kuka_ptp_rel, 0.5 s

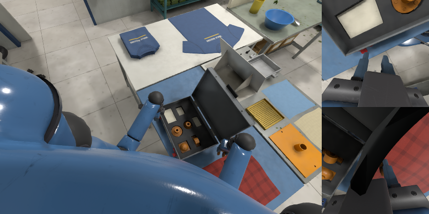R joints 10 -15 118 0 -102 -8, 336 -258 97, 1 0 -100, -3 -100 0, 35. L joints -9 -3 105 0 -102 -74, 410 162 88, 0 0 -100, -99 -12 0, 33. Torso joints 781. Base. Camera 90 22 888, 44 16 -89, 34 -94 0

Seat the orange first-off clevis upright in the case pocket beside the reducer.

R: PTP_REL {A1 -19.43, A2 7.07, A3 -6.28, A4 -2.97, A5 1.63, A6 -1.69}
R: GRIP(28.0)
L: PTP_REL {A1 0.06, A2 -0.04, A3 0.05, A4 0.02, A5 0.01, A6 -0.05}
